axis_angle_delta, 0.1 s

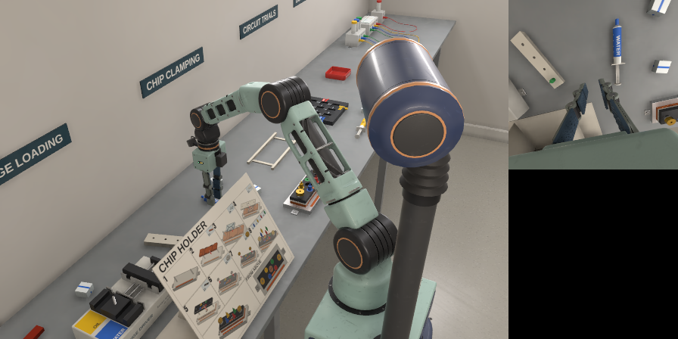R 574 -205 116, -1 0 -100, 1 -100 0, 28. Base. Camera -165 788 1011, 43 -72 -55, -87 -49 -4

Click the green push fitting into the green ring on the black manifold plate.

position: 0.9 5.2 0.0; rotation: 0.98 -0.15 0.12 0.3
base: 0.0 0.0 0.0
